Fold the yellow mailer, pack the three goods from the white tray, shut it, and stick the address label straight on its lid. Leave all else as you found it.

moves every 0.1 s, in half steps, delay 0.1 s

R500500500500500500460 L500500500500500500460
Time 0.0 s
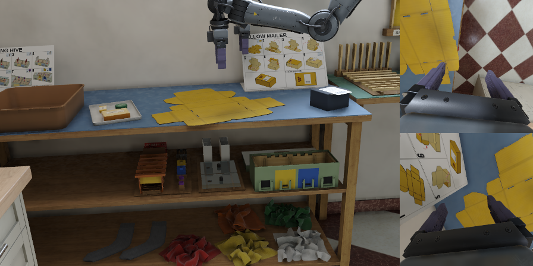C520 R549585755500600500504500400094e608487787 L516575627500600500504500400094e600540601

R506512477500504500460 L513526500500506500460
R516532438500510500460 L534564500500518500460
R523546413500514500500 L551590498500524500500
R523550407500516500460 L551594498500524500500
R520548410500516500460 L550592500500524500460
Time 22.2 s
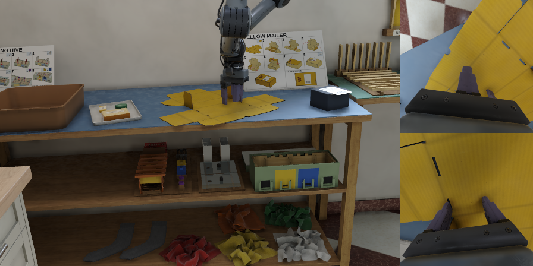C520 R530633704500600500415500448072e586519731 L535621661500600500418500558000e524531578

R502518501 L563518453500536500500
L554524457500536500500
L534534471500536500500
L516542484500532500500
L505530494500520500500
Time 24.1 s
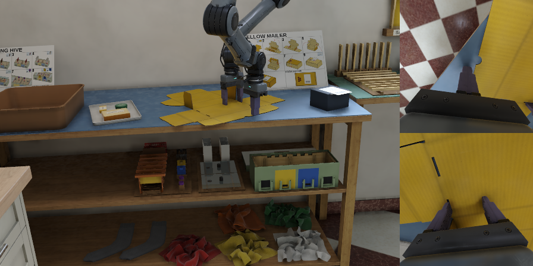C520 R530633704500600500415500448072e586519731 L550631651500600500448500586000e516530582

L497516513
L495506509
L492502509
L491502511
L492494509
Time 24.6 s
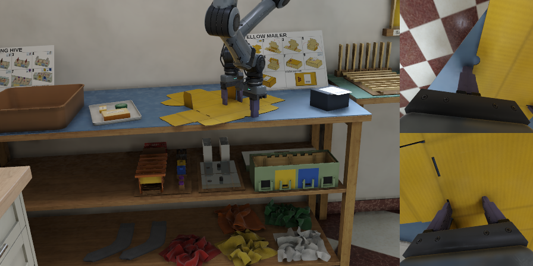C520 R530633704500600500415500448072e586519731 L549634653500600499449501586000e517531584

L494486508
L494476508
L492472509
L491468514
L489466517
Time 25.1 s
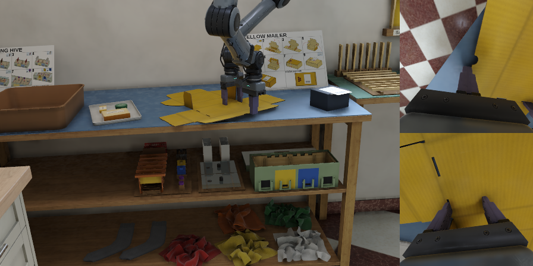C520 R530633704500600500414500448072e586519731 L549629654500600499449501586000e517531582

L486466520504498501500
L485472518
L481490497
L476506469
L474514450
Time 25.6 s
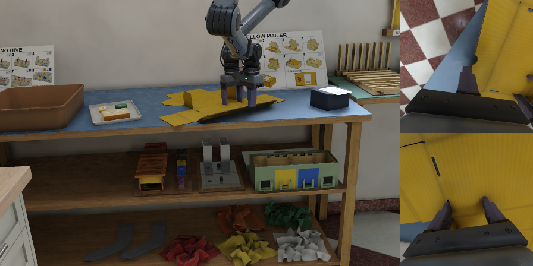C520 R530633704500600500414500449072e586519731 L546624654500600500448500585000e515529578

L480520446
L462532452
L445540459
L459528474
L485512490
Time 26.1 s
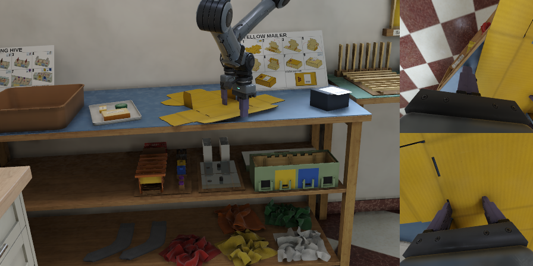C520 R530633704500600500414500449072e586519731 L535632642500600500448500585000e509525572

L497504497
hold
hold
hold
L495504503500502500500
L489508509
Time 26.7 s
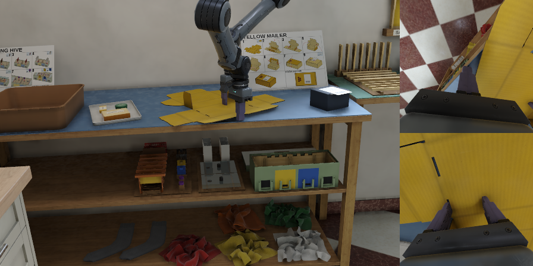C520 R530633704500600500414500449072e586519731 L534633642500600500448500585000e509525573

L488506514
L491498514
L491480511
L491460514
L487452518
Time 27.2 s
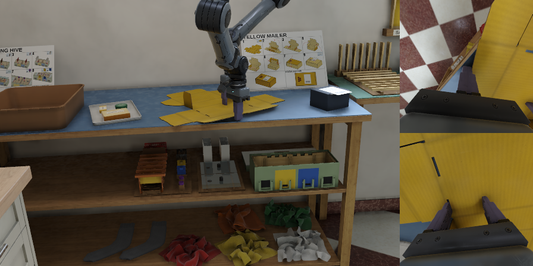C520 R530633704500600500414500449072e586519731 L532631645500600500449500586000e509526573

L485452524
L480454533
L475458542
L470468548
L467480556
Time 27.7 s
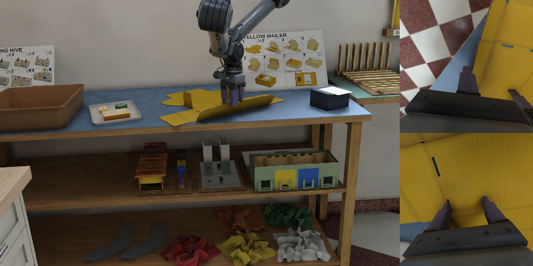C520 R530633704500600500414500449072e586519731 L527619652500600500449500586000e513527575

L464494559
L464504559500500500500
L465516554
L469526550
L474538541
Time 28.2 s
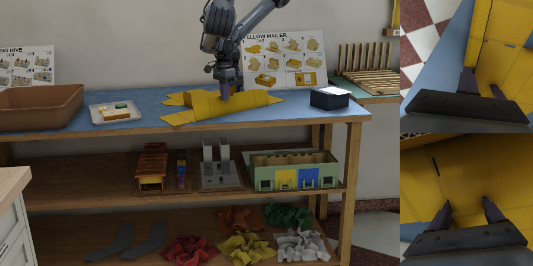C520 R530633704500600500414500449072e586519731 L519619667500600500449500586000e513531590

L477544533
L485542521
L490538515
R503518500 L492532509
hold
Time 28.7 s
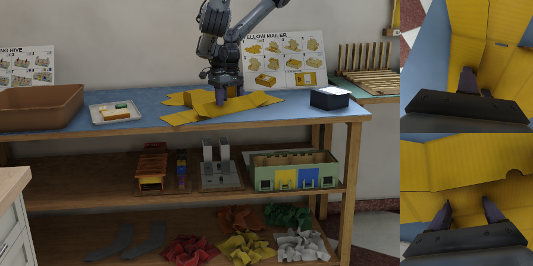C520 R530633704500600500414500449072e586519731 L515626673501600499449501586000e511531597

hold
L496514505502498501500
L500472503502488501500
L500424503502478501500
L497402497503472500500
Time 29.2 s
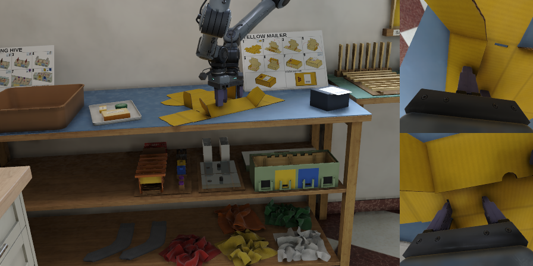C520 R530633704500600500414500449072e586519731 L515622674500600500444500583000e514532594

L495412481503468500500
L493446452502464501500
L490480434503464503500
L489500426506464502500e505476410
L490506421506464502500
